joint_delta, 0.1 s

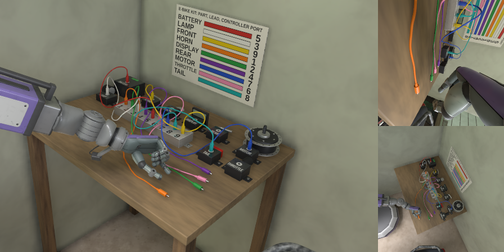R joints 11 63 26 -90 -26 32, 624 -237 71, 12 -86 -50, 99 15 -1, 5, tips 15 30 122, 15 65 123, 6 36 87, -9 31 78, -19 32 70. Torso joints 697. Base. Camera 103 -859 663, 61 63 -48, 75 -66 9

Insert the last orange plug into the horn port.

R501484506470497533500t500500500i500500500m500500500r500500499l500500501 B500500500
